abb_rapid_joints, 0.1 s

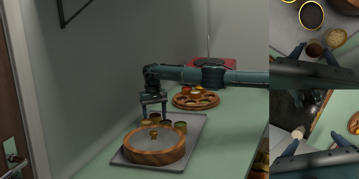R joints 137 3 -105 68 -42 98 -118, 415 31 290, 0 0 -100, 0 100 0, 110. L joints -24 101 11 60 105 -84 -30, 348 690 33, 0 0 -100, 3 100 0, 70. Torso joints 265. Base. Camera -1095 1052 705, 92 -18 -34, -22 -97 -8
T_ROB_R: MoveAbsJ [136.9,2.6,-105.2,68.1,-42.5,97.8,-117.7], vmax, fine, tool0;
T_ROB_R: g_MoveTo 110.0;
T_ROB_L: MoveAbsJ [-23.8,100.7,11.2,59.6,105.2,-83.8,-30.0], vmax, fine, tool0;
T_ROB_L: g_MoveTo 70.4;
Set_torso [264.6];
Set_base [0.0,0.0,0.0];

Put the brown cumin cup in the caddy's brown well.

T_ROB_L: MoveAbsJ [-23.4,100.5,11.1,59.7,104.9,-84.0,-29.9], vmax, fine, tool0;
T_ROB_L: g_MoveTo 43.0;
